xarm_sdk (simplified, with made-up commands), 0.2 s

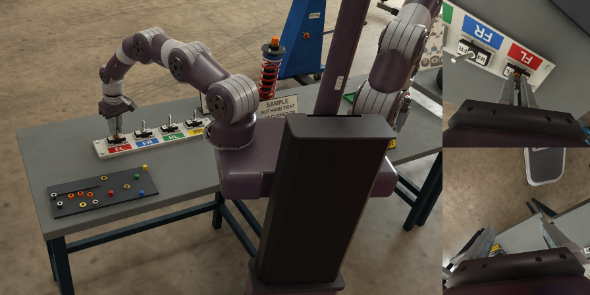R 270 -365 229, 0 0 -100, 0 100 0, 94. L 471 514 68, -1 -1 -100, -63 78 0, 14. Base. Camera -859 378 1013, 78 -15 -60, -12 -99 9
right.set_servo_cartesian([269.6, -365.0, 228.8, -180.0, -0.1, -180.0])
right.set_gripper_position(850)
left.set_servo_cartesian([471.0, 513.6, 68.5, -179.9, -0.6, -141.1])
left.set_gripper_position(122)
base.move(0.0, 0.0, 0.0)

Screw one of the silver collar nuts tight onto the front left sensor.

right.set_servo_cartesian([269.4, -365.3, 228.9, -180.0, -0.1, -180.0])
left.set_servo_cartesian([469.9, 513.3, 67.2, -179.9, -0.6, -170.1])
left.set_gripper_position(77)
base.move(0.1, 0.3, 0.0)
